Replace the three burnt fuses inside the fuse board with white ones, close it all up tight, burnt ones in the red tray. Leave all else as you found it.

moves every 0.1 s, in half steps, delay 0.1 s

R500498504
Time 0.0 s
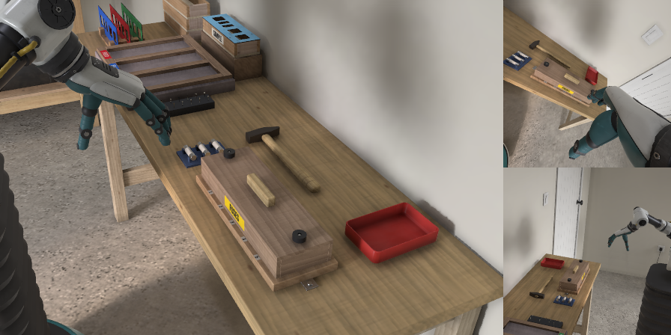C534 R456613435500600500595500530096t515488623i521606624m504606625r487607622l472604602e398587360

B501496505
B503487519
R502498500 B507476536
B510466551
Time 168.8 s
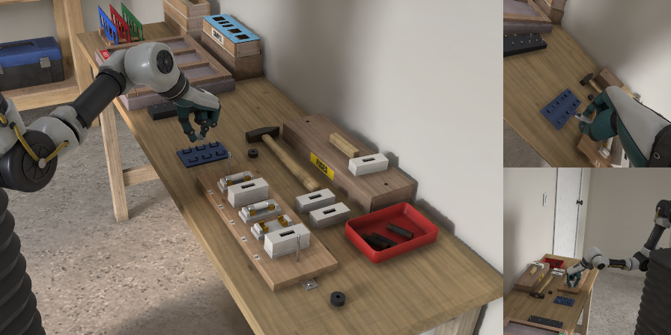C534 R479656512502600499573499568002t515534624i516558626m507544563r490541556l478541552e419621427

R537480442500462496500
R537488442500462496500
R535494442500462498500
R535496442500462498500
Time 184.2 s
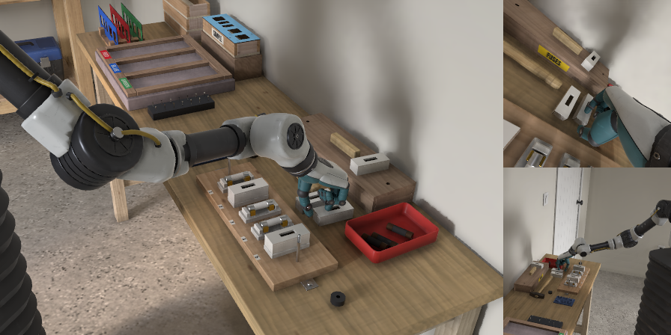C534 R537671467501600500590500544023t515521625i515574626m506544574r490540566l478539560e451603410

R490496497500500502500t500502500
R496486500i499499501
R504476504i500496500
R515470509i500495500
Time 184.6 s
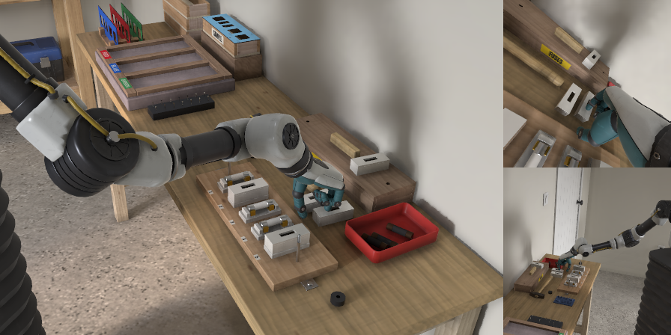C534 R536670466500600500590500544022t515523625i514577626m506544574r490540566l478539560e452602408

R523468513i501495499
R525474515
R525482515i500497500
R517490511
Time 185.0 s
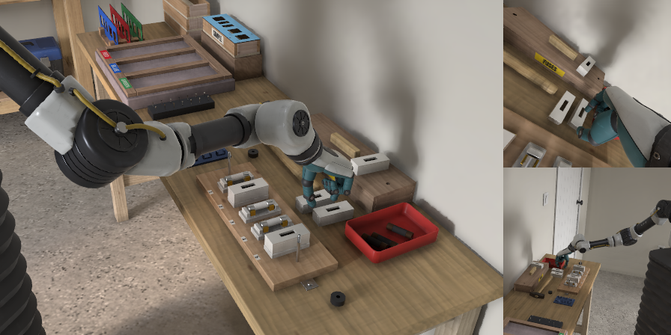C534 R542664469500600500590500544019t515523625i515571625m506544574r490540566l478539560e455600413

R506492506i500499500
R500494502
hold
hold
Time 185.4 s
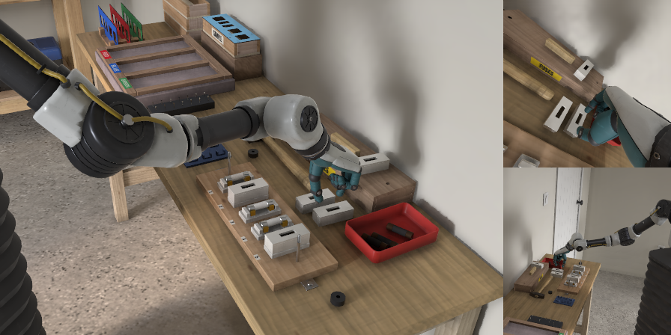C534 R543664470500600500590500544019t515523625i515570625m506544574r490540566l478539560e455600415

Rt500494500i500505500
Rt500483500i500517500
Rt500473500i500527500
hold
hold
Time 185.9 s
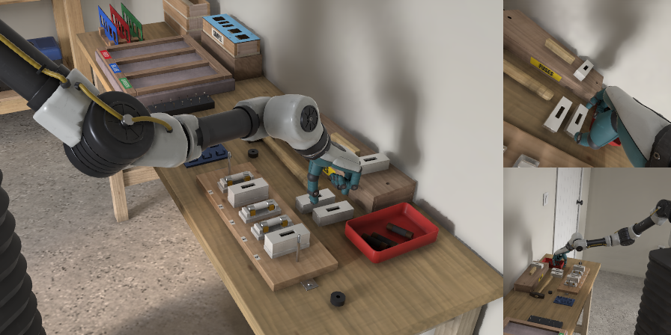C534 R543664470500600500590500544051t515502625i515593626m506544574r490540566l478539560e455600415

Rt500496499
R498498500i500501500
R502502500500502500500
R506508502500506498500
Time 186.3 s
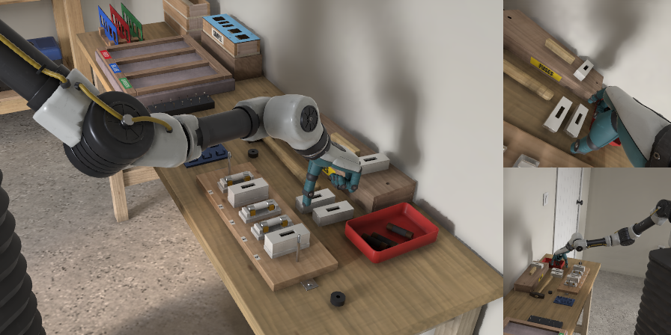C534 R543664470500600500590500543061t515495624i515599625m506544574r490540566l478539560e455600416

R508518504500508498500
R508530504500508498500
R504534504
R500532502500502500500
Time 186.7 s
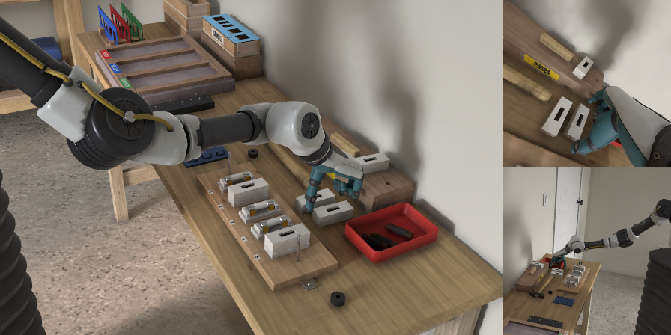C534 R546671470500600500592500539061t515495624i515599626m506544574r490540566l478539560e454601424

R496520500
R496510498
hold
hold
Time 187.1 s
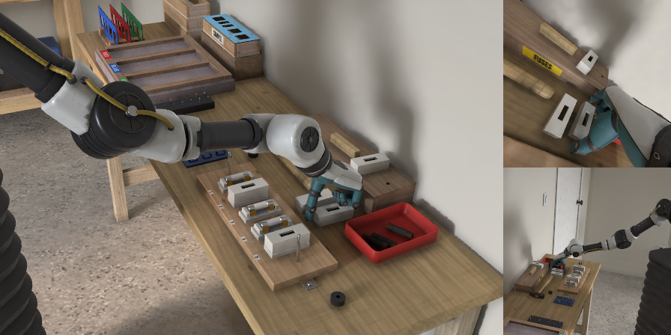C534 R546675470500600500592500538061t515495624i515599626m506544574r490540566l478539560e454601427

R498496500
hold
hold
Rt500506500i500495500
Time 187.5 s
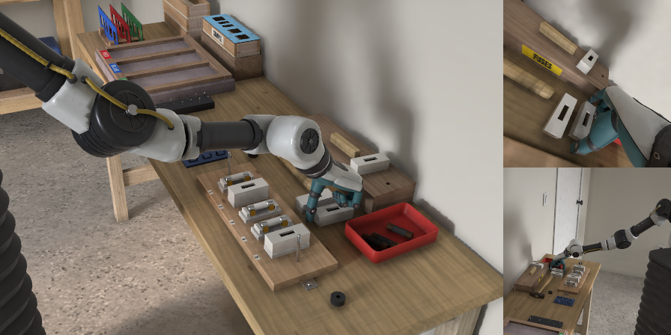C534 R546675471500600500592500538061t515495624i515599626m506544574r490540566l478539560e454601428

hold
Rt500506500
Rt500505500i500496500
Ri500496500
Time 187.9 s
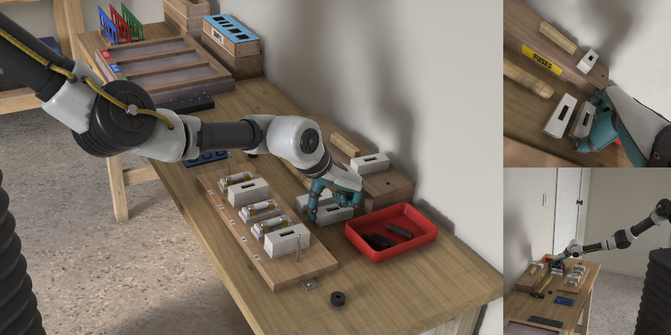C534 R546675471500600500592500538051t515502624i515593626m506544574r490540566l478539560e454601428

Rt500502500i499500500
Rt501516500i501486501m500500498r500500498l500500498
Rt502530498i502471499m500500497r500500497l501500497
Rt502537495i503464496m500500497r500500497
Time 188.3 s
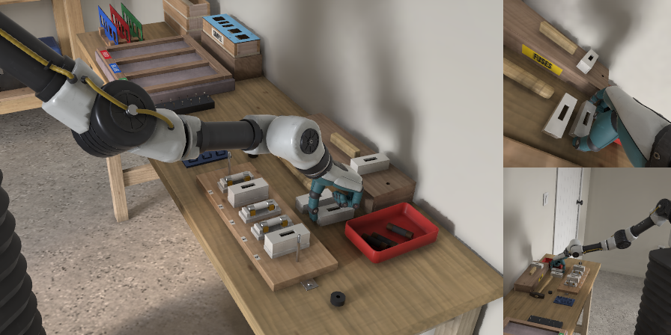C534 R546675471500600500592500538047t515505625i515590626m506544572r490540564l479539558e454601428

Rt501533496i502467497m500500497r500500497l501501497
R496492500i502468497m500500497r500500497
R496484500t502530496i502470497m500500497r500500497l500500498
R496470498t502528497i501472498m500500497r500500497l500500498
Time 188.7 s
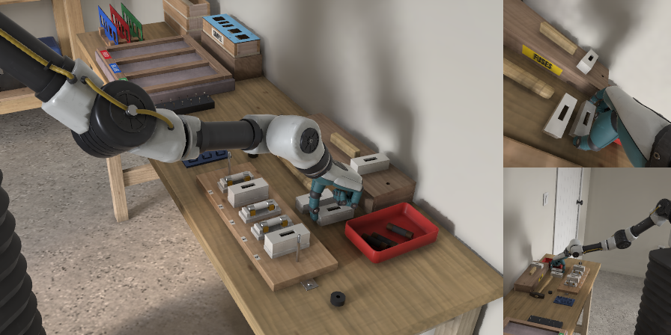C534 R546674471500600500592500538046t514506625i515590626m506544569r490540561l479540555e454601427

R492450496t502526497i501474498m500500497l500500498
R484436493502502500500t501523498i501477499m500500497r500501497l500501498
R465436484502508500500t502521498i502479499m500500497l500501498
R441444473502512500500t501520499i501481500m500500497l500501498
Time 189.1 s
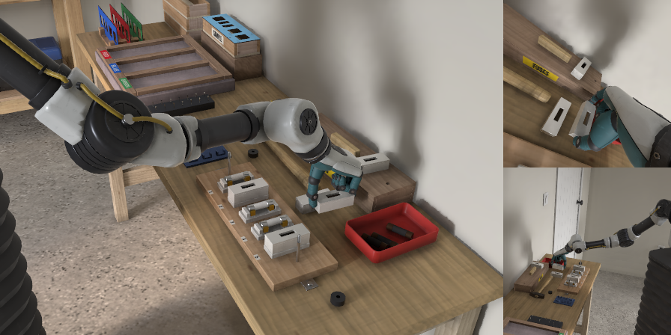C534 R542663469501600501593499536047t515506624i515591626m507544565r490541557l478541552e454600413

R418464462502516500500t501518499i501482500m500501498r499501499
R404480457504518500500t501516499i501484500l500501499
R396492455504520500500t500515499i501485500r500501499
R396496455504522500500r500502499
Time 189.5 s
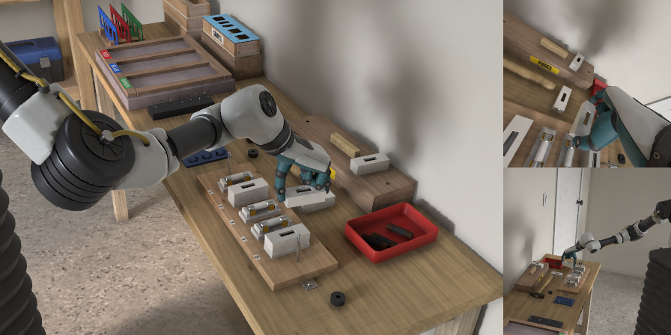C534 R521658459503600503598497522048t515505624i515591626m506545563r490542556l478542551e451594389

R395498453504522500500t500514500i501486500
R397496453504520500500t501512500i501488500
R393498453504522500500t501510500i501490500
R398498455502522500500t500509501i500492501
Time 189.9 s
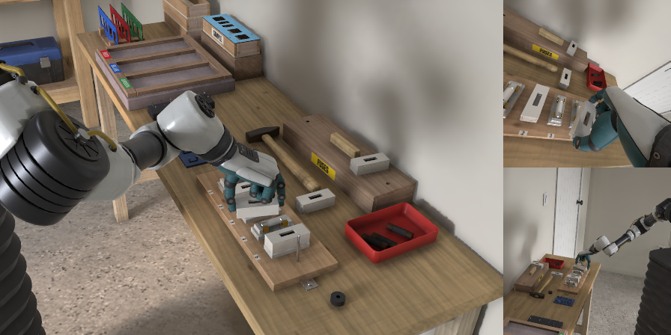C534 R502657451504600505600495508048t515505624i515591625m506545563r490543556l478542551e447586374

R400498457502520500500t500507501i500493501
R408498461502518500500t500506500i500495500m500500501r500499501l501499501
R430498470502514500500t501511500i501489501m500499502r500499502l501499502
R455498480500510500500t501523498i501477499
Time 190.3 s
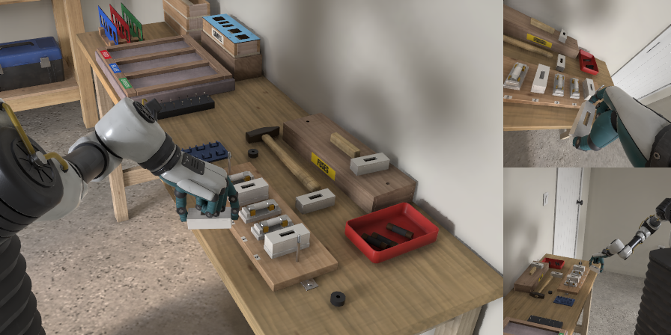C534 R483657443506600507600494495048t515505624i515591625m506545564r490542557l479541552e436588366

R478500493t502532496i502468497m500500501
R492500500t502529497i502471498m500501499r500500499l500500499
Rt502525498i502476499r500501498
R500498502500500500500t501520499i501480500l500501499
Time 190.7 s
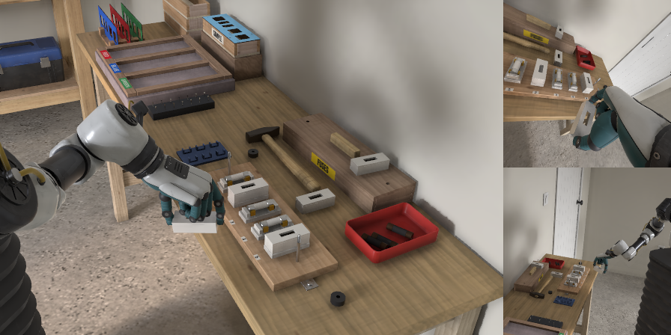C534 R480657441506600506600494493047t515506625i516590626m506545564r490542557l478541552e433589365

R498498502t501516499i500484500m500500499l500501499
Rt501514499i500486500
B499498503
Rt500513500i500487500 B496494507
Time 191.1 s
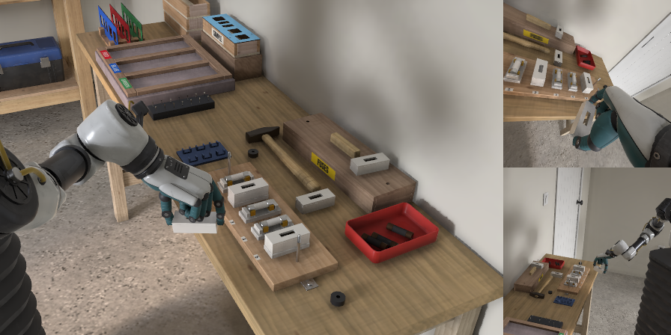C534 R480657442506600507600494493048t515505624i515591626m506545563r490543556l478542551e433589364

Rt500512500i500489500 B493490512
Rt500510500i501491500 B491486516
Rt500508500i501493500 B489482521
Rt500507500i501494501m500500501r500500501l501499501 B487479525
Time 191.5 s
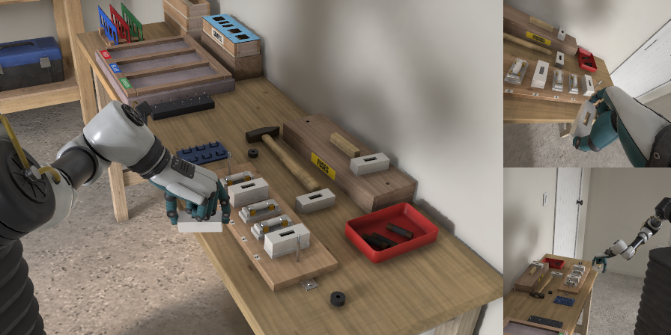C534 R485657442506600507600494499048t515505624i515591625m506545563r490543556l478542551e441589363

Rt500505500i500495501m500499502r500499502l501499502 B485475529
Rt500504501i500496501m500499503r500499503 B483472533
Rt500505500i500493500m500499503r500499503l500499502 B481470536
Rt500510500i500489500r500500501 B480469538
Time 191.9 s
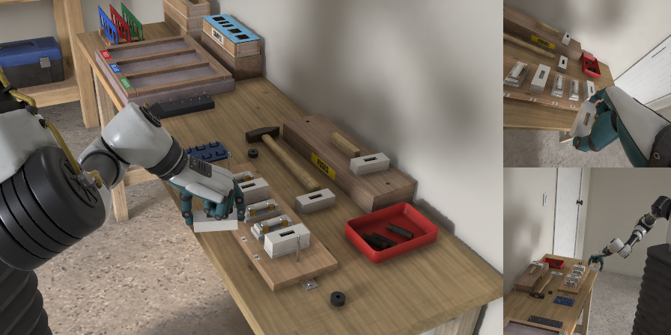C534 R492657443505600507599494509048t515504624i515591625m506544566r490542559l479541553e455589360

Rt501518499i501482500 B479466540
Rt501523499i501479500m500501498r500500498l500501499 B479465540
Rt501517500i501484501r499501498l500501498 B479464542
Rt501512500i501489501m500500497r499501498 B479465541
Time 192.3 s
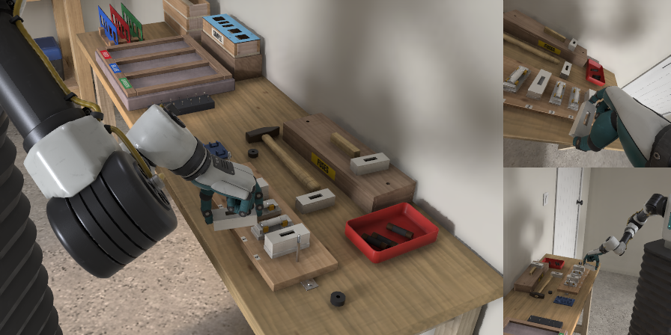C534 R500657445504600508598494520047t515506624i515591626m506545565r490542558l478541553e474589359

Rt501509500i501490500m500500498r500501498l500501498 B479466541
Rt501514500i501485500 B480467539
Rt501519499i501480500 B480467538
Rt501517499i501483500 B481470535
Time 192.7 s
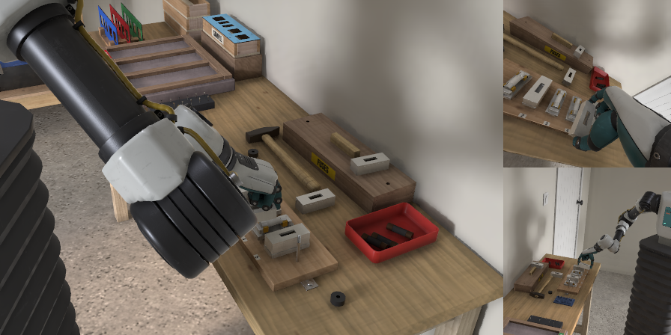C534 R508657449503600508595494531047t515505624i516591625m506545563r490543556l478542551e493589360

Rt501515500i500486501 B483472533
Rt501513500i500488501 B485476529
Rt501511500i500489500 B487479526
Rt501515500i501484500 B489482521
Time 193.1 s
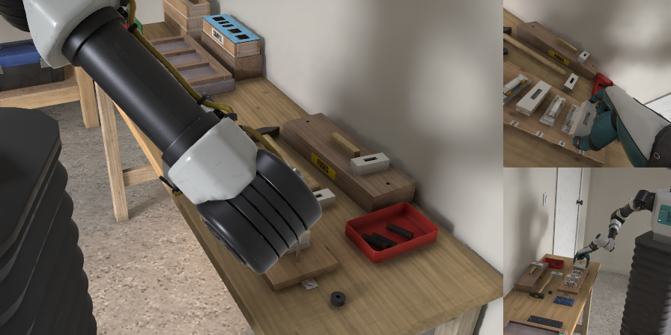C534 R514657452502600509591494540048t515505624i515591626m506545563r490543556l478542551e506589362

Rt501523498i501476499 B491485517
Rt501521499i501479500 B493490512
Rt501519499i501481500 B496495507
Rt500515499i501485500
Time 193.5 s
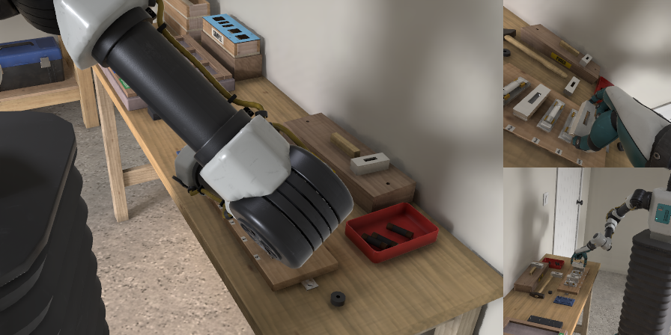C534 R516657454502600509590495543047t515505624i515591626m506545563r490543556l478542551e512589363

hold
Rt500514500i501486501
Rt501512500i501488500
Rt500511500i500490500
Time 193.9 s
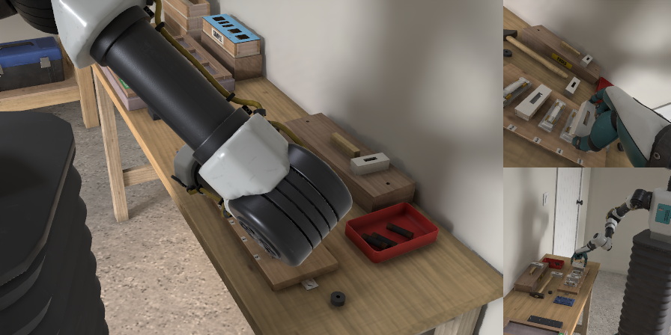C534 R515657454502600509590494543048t515505624i515591626m506545563r490543556l478542551e512589364

Rt501514500i501486500
Rt500512500i500488501
Rt500510500i500490501
Rt500508500i500492501
Rt501511500i501488500
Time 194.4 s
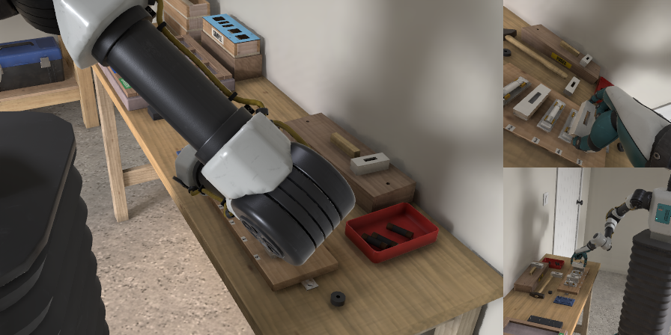C534 R516657454502600509590494543048t515505624i515591626m506545563r490543556l478542551e513589363

Rt501516500i501482500
R496504504t501519499i501480500
R494510506t501517499i501484500
R492514508t501515499i501486500
R492514508t501513500i501488501
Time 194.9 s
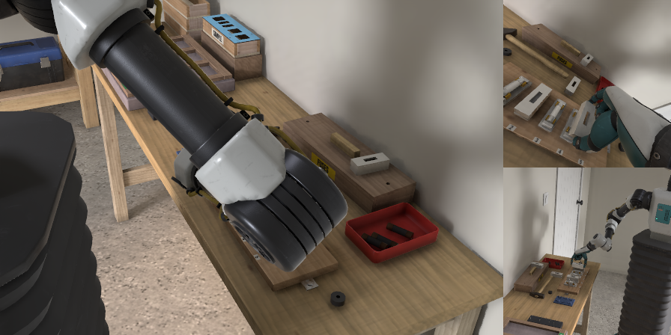C534 R515659454502600509590494543047t515505624i515591626m506545563r490543556l478542551e508593363

R494510506t500511500i500489500
Rt500509500i500491500
Rt500510500i500490500
Rt500509501i500492501
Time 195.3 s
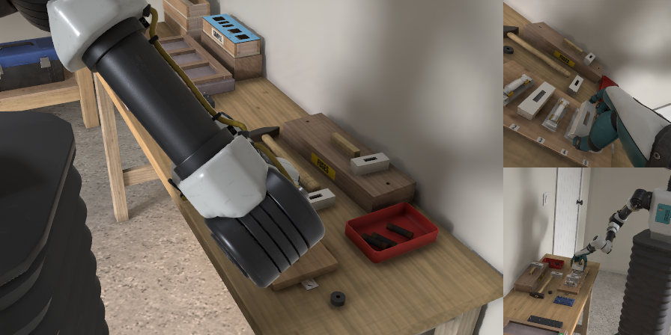C534 R515661455502600509590494543048t515505624i515591625m506545563r490543556l478542551e506596363

Rt500506501i500494501l501499501
Rt500506500m500500501r500499501
R496498502t500509500i501489501m500500502r500499502l501499502
R496500504t501520499i502479500m500500503r500499502
Rt502533496i503467497m500500501
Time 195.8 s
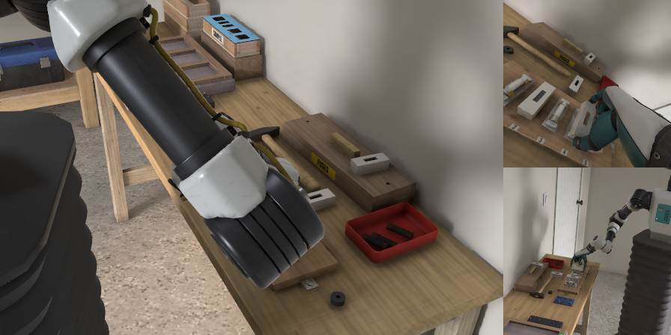C534 R514661455502600509590494543047t515505624i516590626m506544566r490542558l479541553e505596363

R498498504498498500500m500500499r499501499l500500499
Rt502531496i501470497m500500498l500501499
R498498502500500500500t502528497i501472498r500501498l500501499
Rt502524498i501476499m500500499
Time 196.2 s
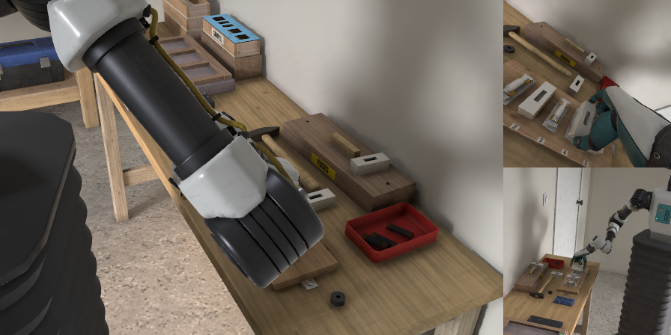C534 R515661456502600508590495544047t515506625i515590626m506545564r490543557l478542552e506596363

R498500498t501520498i501479499l500500499
R498502498502502502500t501518499i500482500m500501499
R500506496504504504500t501517499i500483500
R500508496504504504500t501515500i501486500
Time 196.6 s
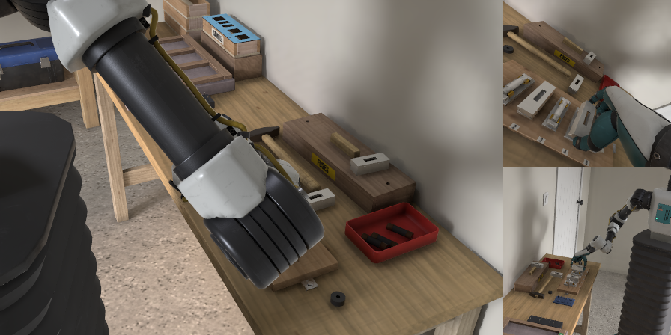C534 R515663455500599510591496542048t515505624i515590626m506545563r490543556l478542551e506596362

R500506496502504504500
R498504498502502502500
R498506500i501485500
R496508502t501517499
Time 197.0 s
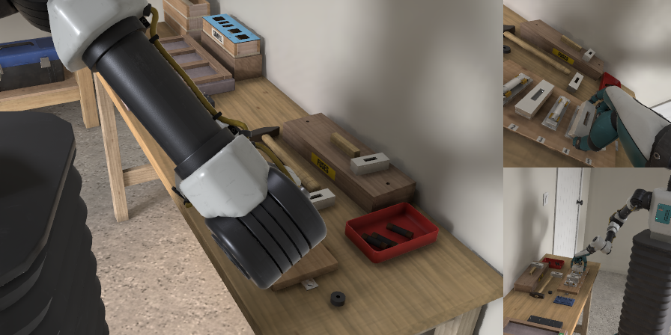C534 R515664454499599512591496541048t515505624i515590626m506545563r490543556l478542551e505596361

R498506508
R501502510498500500500
R501502510490500501500t501514500i500486500
R498502508484500501500t501513500i500488500
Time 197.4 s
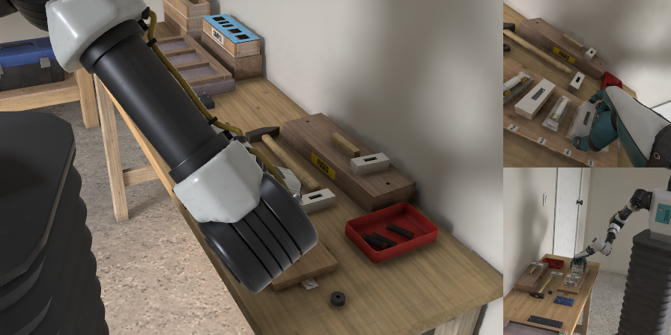C534 R515666455499600507591498541048t514505624i515590626m506545563r490543556l478542551e504598363

R498504506482500501500t502512500i500489500
R498506504484500501500t502511500i500490500
Rt502509500i501491501
Rt502508500i501493501
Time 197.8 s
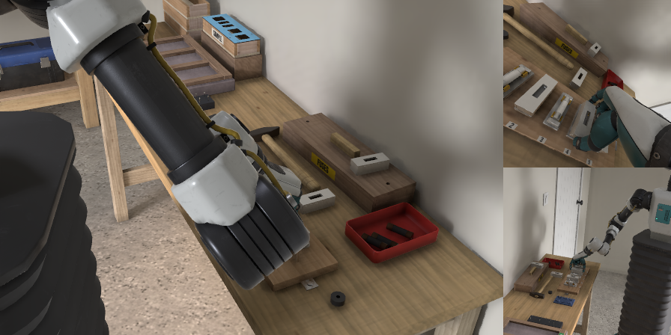C534 R515667455498600499591503541048t514505624i515591625m506545563r490543556l478542551e503601367

Rt501506501i500494501m500499501r500500501l501500501
Rt501508500i500491500m500499502
Rt501514500i500486500
R496502502t502522499i501478500
